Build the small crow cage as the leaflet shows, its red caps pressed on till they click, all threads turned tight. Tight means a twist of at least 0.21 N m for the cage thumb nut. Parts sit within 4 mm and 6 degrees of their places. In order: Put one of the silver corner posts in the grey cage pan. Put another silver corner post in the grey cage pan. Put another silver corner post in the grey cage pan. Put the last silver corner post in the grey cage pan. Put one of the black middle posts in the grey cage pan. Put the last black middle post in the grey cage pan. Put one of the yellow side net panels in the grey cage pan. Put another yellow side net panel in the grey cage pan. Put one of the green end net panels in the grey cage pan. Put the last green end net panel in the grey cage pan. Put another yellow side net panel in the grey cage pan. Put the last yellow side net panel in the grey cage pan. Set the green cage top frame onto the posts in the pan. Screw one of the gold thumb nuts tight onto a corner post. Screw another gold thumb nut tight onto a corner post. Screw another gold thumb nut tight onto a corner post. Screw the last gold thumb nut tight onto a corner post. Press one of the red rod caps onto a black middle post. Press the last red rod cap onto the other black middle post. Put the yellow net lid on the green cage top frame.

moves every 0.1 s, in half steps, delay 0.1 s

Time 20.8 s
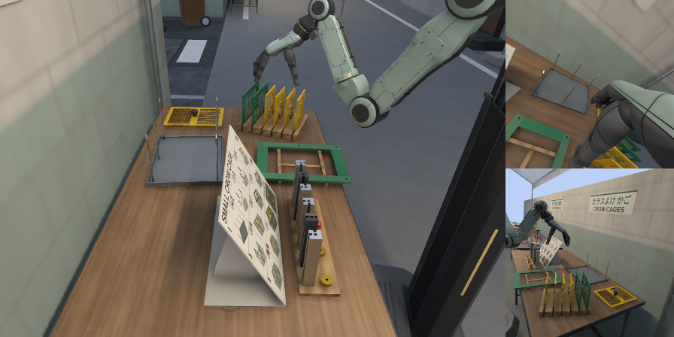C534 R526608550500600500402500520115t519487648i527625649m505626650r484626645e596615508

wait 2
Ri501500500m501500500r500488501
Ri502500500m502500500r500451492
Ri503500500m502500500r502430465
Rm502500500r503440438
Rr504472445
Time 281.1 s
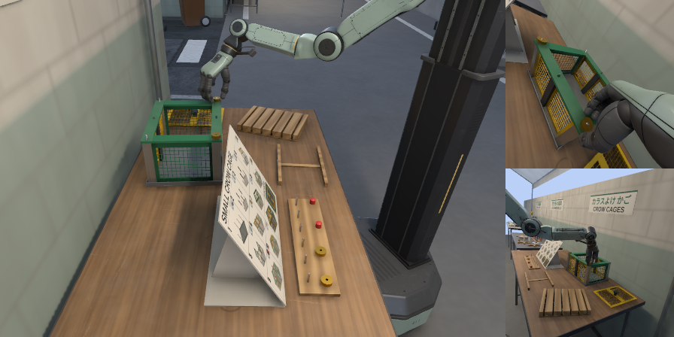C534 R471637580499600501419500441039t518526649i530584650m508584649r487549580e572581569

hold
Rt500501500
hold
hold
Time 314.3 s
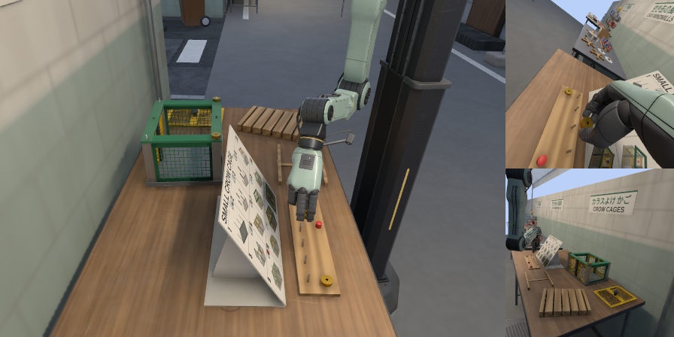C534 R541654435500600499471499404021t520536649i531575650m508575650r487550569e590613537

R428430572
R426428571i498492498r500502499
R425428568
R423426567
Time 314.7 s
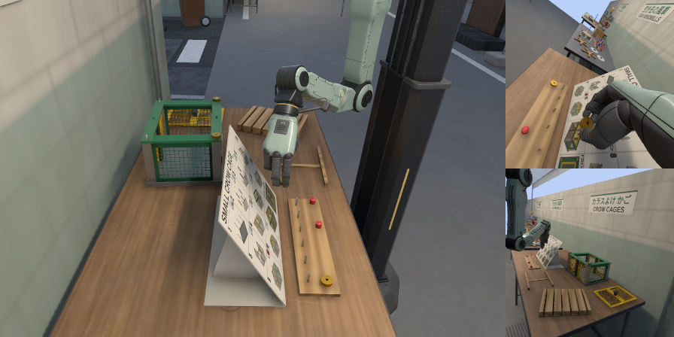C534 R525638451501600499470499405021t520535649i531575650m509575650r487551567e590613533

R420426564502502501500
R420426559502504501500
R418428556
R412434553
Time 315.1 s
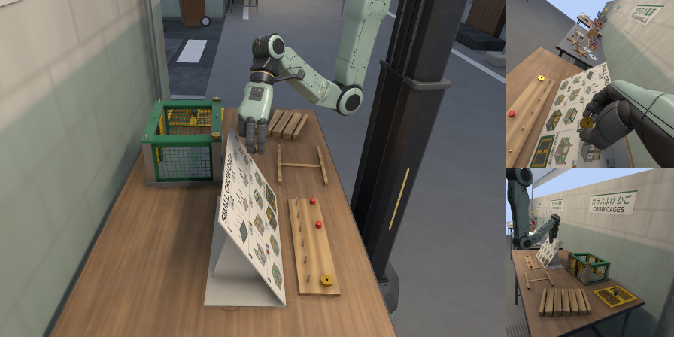C534 R508622465500600499469499405021t520536649i531576650m509575650r487552567e577613526

R406452552
R402470550
R397494548502502501500
R391514545
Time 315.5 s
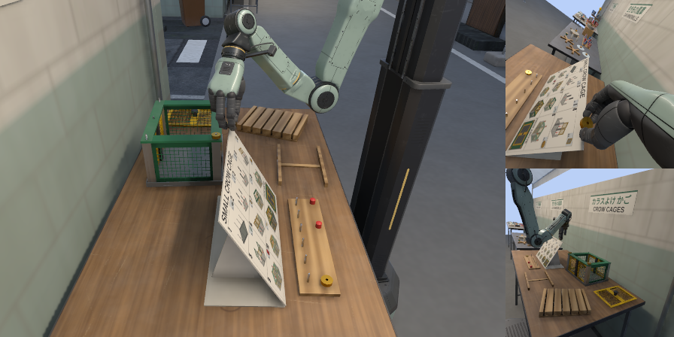C534 R488611476500600499469499405021t520536649i531576650m509575650r487552567e557609523

R389526542502502501500t500519495m499489495
R387528541
R386528543501504503500
R388528543
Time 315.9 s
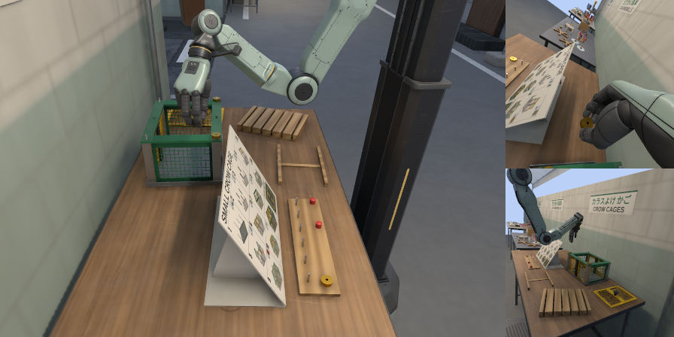C534 R464616486501600500468500405021t520535649i531576650m508574650r487552567e541603525

R391526541501504503500
R395524538
R403522535
R409524532
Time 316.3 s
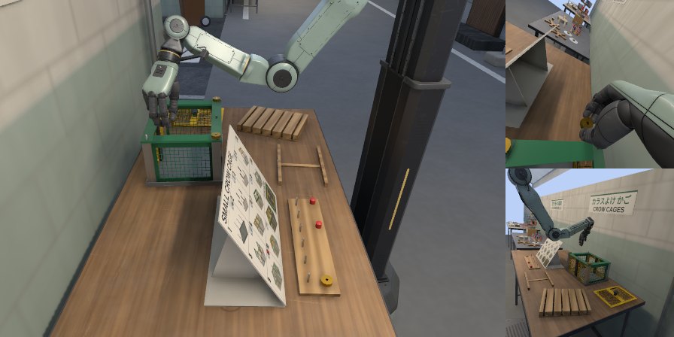C534 R440622495501600500466501406021t520535649i530576650m508574650r487552567e525593528

R425524526
R447524519
R471520510
R488514503
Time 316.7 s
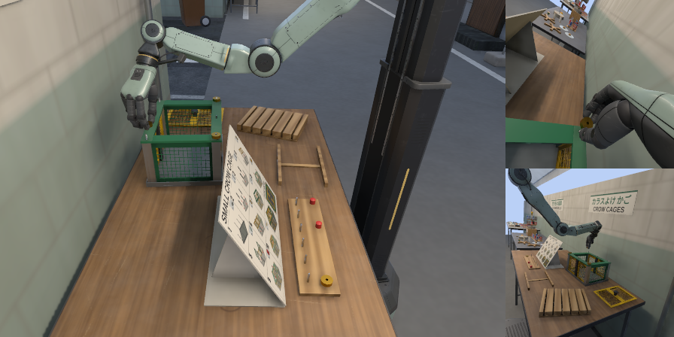C534 R423627501501600500465500406021t520535649i530576650m508574650r487552567e513583531

R498508499501500503500
hold
hold
hold
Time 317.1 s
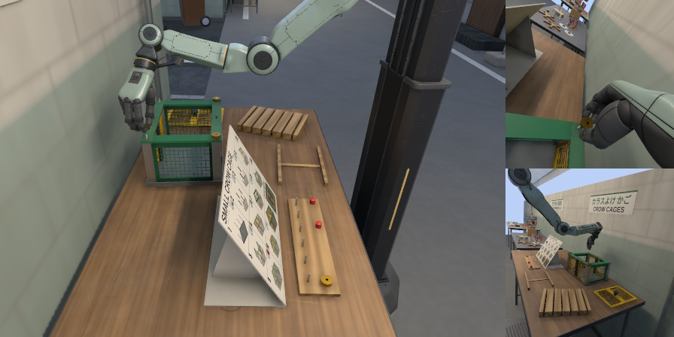C534 R422629502500600500465500406021t520535649i530576650m508574650r487552567e513582531

Rt499519494
hold
hold
R501502498
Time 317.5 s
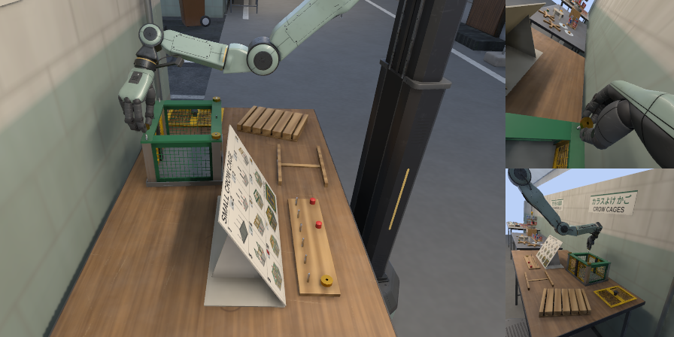C534 R422629502500600500465500406021t519535649i530575650m508574650r487552567e513582531

R502508496
R501514498
R500520500
R500516500
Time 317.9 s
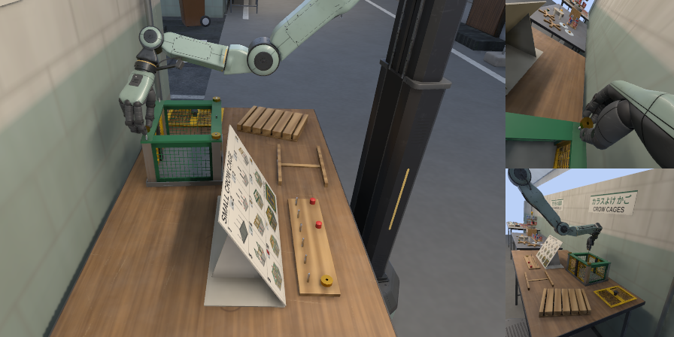C534 R422631501500600501466500406021t519535649i530575650m508574650r487552567e513583531

R500512500
R500510500
R500508500
R500504500
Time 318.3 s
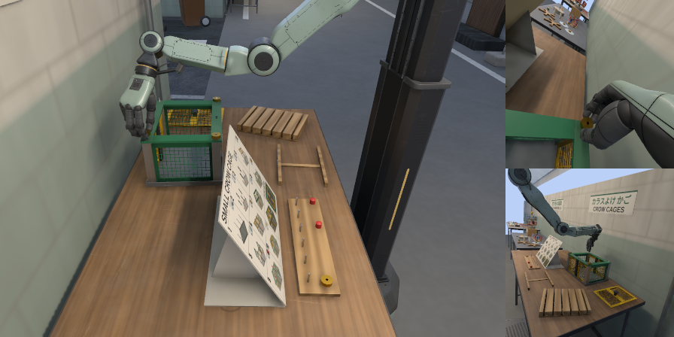C534 R422634501500600500465500406021t519535649i530575650m508574650r487552567e513583531

hold
hold
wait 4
R501508498t500510498i500496499m500494498
R499514497t499500500i500499500m500499500
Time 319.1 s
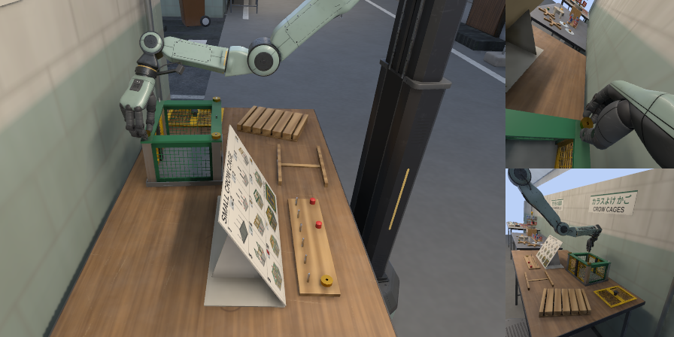C534 R422635501500600500465500406021t519535649i530575650m508574650r487552567e513583531

R499512497t500499500i500501500m500501500
R498508499
R500508500t500501500i500502500m500502500
Rt500500499i500502500
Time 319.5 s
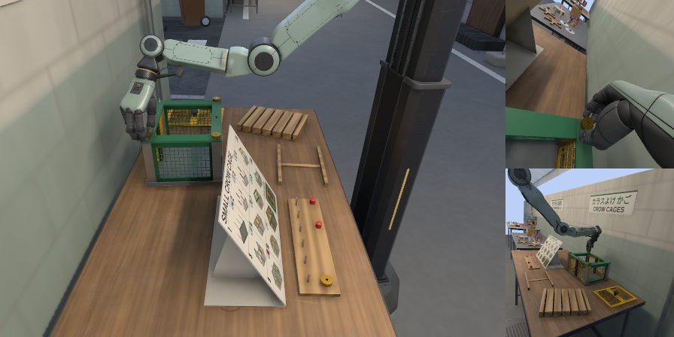C534 R422637501500600500466500406024t519533649i531576650m508576650r487552567e513583531

Rt500496499i500505500m500505500r500500501
R501500498t500494499i500506500m500507500r500498505
R499498493492500503500r500499506
R498496486487500505500t501498500r500499506
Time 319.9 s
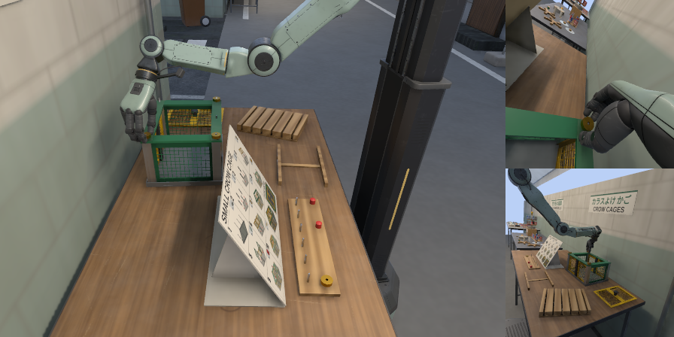C534 R422637500500600500466500406034t519528648i531582650m508582650r487551570e513583531

R509498478t501501501i500501500r500499506
R518498467497500501500r500498505
R510500456t502506500r500498505
R490502451t502509499
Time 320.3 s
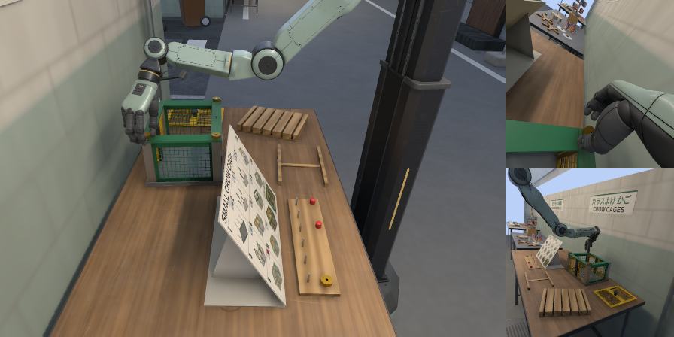C534 R424637495498600494465494406044t519521650i531583650m508583650r487549577e516586530

R469502463t500513499
R455500483t497513498
R455500511t494508499
R466500533t494502499
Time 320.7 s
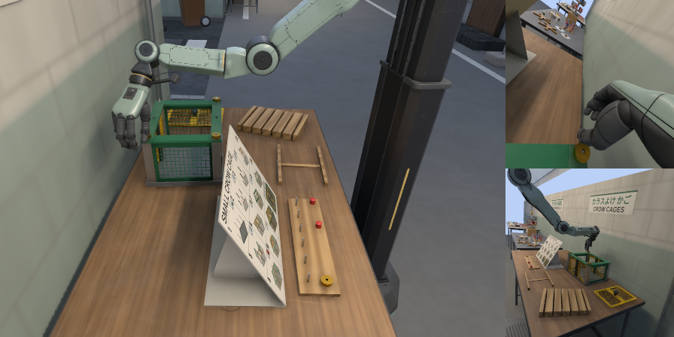C534 R418637489498600495465494406031t522533648i531583650m508583650r487548580e511581527

R490498544t498496500
R512498544t499493501
R532500531t501491501
R544502515t502491502
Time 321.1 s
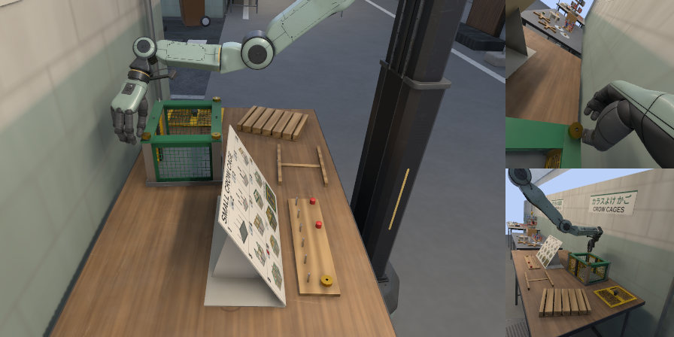C534 R416636498498600494465494406030t516534648i531583650m508583650r487548580e508578530

R545502490t506493501
R534500467t507498501
R513500455t507502500
R490502451t505506500
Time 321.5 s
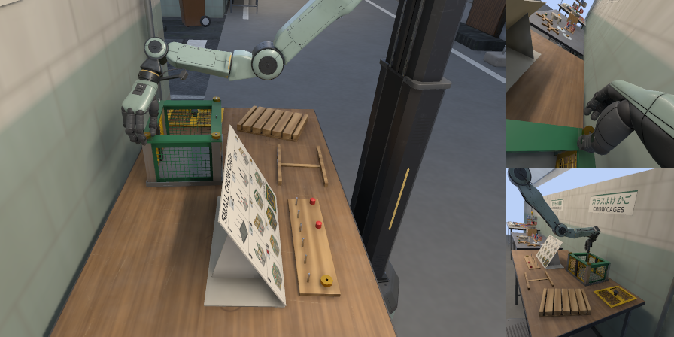C534 R424636495498600494465494406044t519520649i531583650m508583650r487548580e516586530

R469502463t502509499
R457500484t498511499
R456500508t494510499
R465500530t492504499
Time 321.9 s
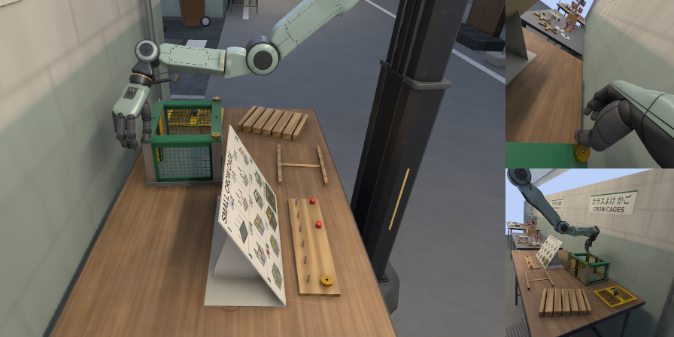C534 R418636489498600495465494406033t527531649i531584650m508583650r487548580e511581527

R487500545t491499500
R510500547t492494501
R532502535t495491501
R544502515t499489502
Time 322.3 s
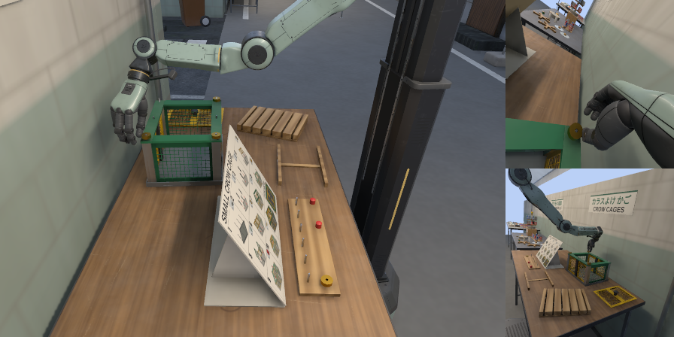C534 R416636498498600494465494406028t516536647i531583650m508583650r487548580e509578530

R543502490t503491501
R533502469t507496501
R513502455t508501501
R494502448t508506500
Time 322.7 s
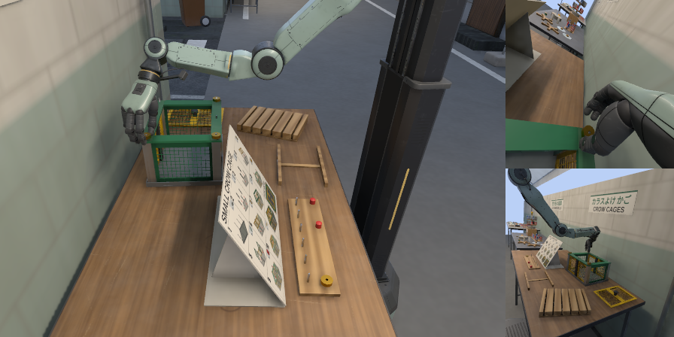C534 R424637496498600494465494406046t515519649i531583650m508583650r487548580e516586530

R471502459t505512499
R457502479t500515499
R454500509t495514498
R464500534t492507499
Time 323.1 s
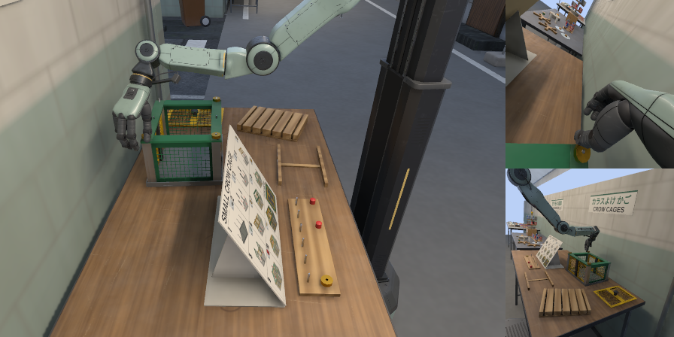C534 R418637489498600495465494406035t527530649i531584650m508583650r487548580e512581527

R486500547t492502500
R511500545t493496501
R533500534t496492501
R544502515t499490502
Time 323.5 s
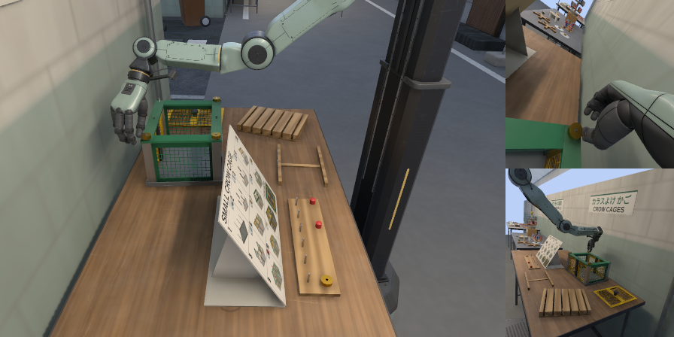C534 R416636498498600494465494406026t515538647i531583650m508583650r487548580e509578530

R543502490t505490502
R535502468t508495502
R516502454t510500501
R492502447t509506500
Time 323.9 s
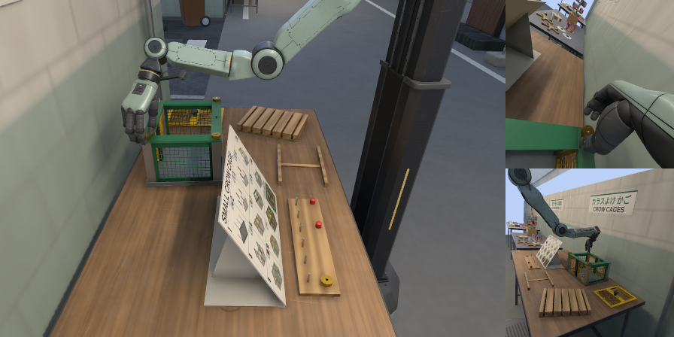C534 R424636496497600494465494406045t515520650i531583650m508583650r487548580e516586530

R471502459t505511499
R457502479t499514498
R455500510t495511498
R466500534t493506499
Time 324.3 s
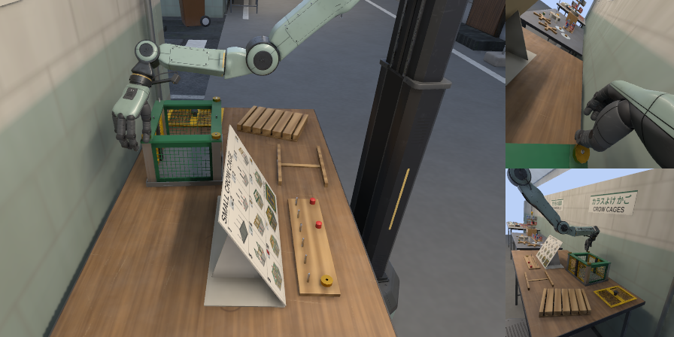C534 R418637489498600495465494406034t526530648i531584650m508583650r487548580e512581527

R489500546t494501500
R511500545t494496501
R531500533t497492501
R542502518t500489502
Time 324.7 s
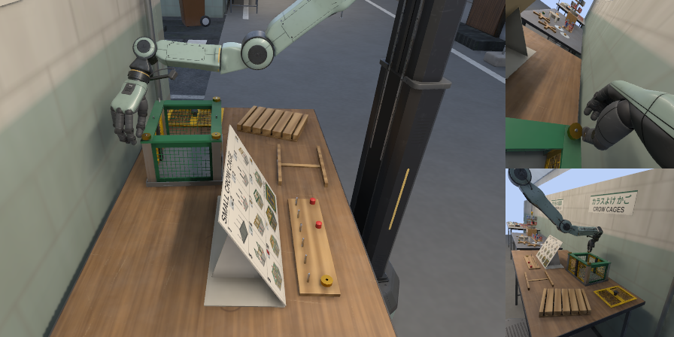C534 R416636498498600494465494406026t516538647i531584650m508583650r487548580e509578530

R534506512506500496500t505489502
R520506510512500494500t508493502
R507502503509500495500t505497501
Rt502501500
